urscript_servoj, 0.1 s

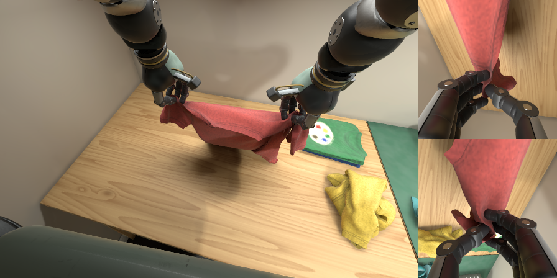R joints 140 34 -112 126 -73 17 160, 479 -142 283, 33 -2 -94, 89 34 31, 1, tips 0 -6 143, 23 4 145, 0 12 148, -23 1 144. L joints 141 39 -116 126 -71 16 151, 492 173 286, 34 -1 -94, -86 40 -31, 0, tips 0 6 143, 23 -5 145, 0 -11 147, -23 -4 145. Torso joints 660. Base. Head 10 52. Camera 128 13 600, 61 11 -79, 17 -99 0
servoj([2.4369, 0.5889, -1.9556, 2.2075, -1.2655, 0.3020, 2.7993]) # right
rq_move(254) # right
set_thumb([0.000, -0.006, 0.143]) # right
set_index([0.023, 0.004, 0.145]) # right
set_middle([0.000, 0.012, 0.148]) # right
set_ring([-0.023, 0.001, 0.144]) # right
servoj([2.4689, 0.6791, -2.0207, 2.2004, -1.2470, 0.2874, 2.6286]) # left
rq_move(255) # left
set_thumb([0.000, 0.006, 0.143]) # left
set_index([0.023, -0.005, 0.145]) # left
set_middle([0.000, -0.011, 0.147]) # left
set_ring([-0.023, -0.004, 0.145]) # left
set_torso([0.660])
set_base([0.000, 0.000, 0.0000])
set_head([0.1730, 0.9063])

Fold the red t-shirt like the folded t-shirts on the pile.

servoj([2.5225, 0.5654, -1.9911, 2.1576, -1.2460, 0.3006, 2.7912]) # right
rq_move(255) # right
set_thumb([0.000, 0.002, 0.139]) # right
set_index([0.023, 0.003, 0.145]) # right
set_middle([0.000, 0.001, 0.144]) # right
servoj([2.5213, 0.6719, -2.0213, 2.1452, -1.2520, 0.2756, 2.6130]) # left
set_thumb([0.000, 0.001, 0.141]) # left
set_middle([0.000, -0.004, 0.145]) # left
set_ring([-0.023, -0.005, 0.145]) # left
set_base([0.000, 0.000, 0.0001])
